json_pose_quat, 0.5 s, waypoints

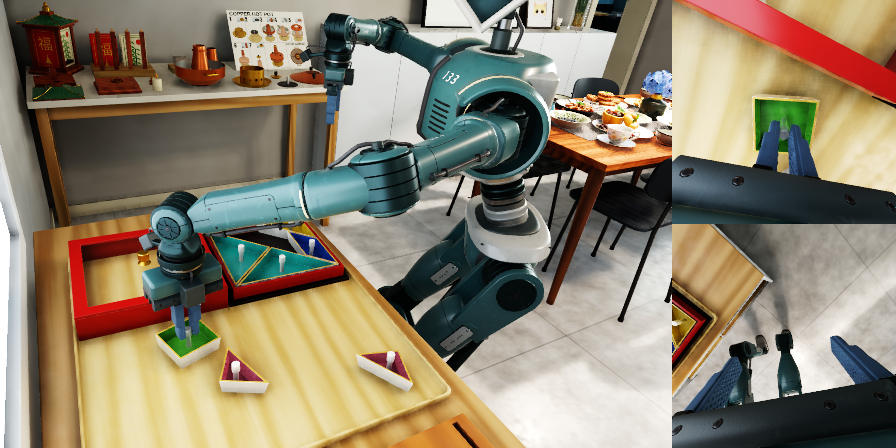R 373 -185 236, 0 0 -100, 0 -100 0, 110. L 523 482 48, 0 0 -100, -73 -69 0, 12. Base. Camera 255 1090 617, 6 -87 -49, -99 -11 8
{"right": {"position": [0.373, -0.185, 0.236], "rotation": [0.000, -1.000, 0.000, 0.000], "gripper": 0.110}, "left": {"position": [0.523, 0.482, 0.048], "rotation": [0.001, 0.919, -0.395, 0.001], "gripper": 0.012}, "base": [0.000, 0.000, 0.000]}

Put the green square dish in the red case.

{"left": {"position": [0.522, 0.478, 0.076], "rotation": [0.000, 0.919, -0.394, 0.002], "gripper": 0.000}}
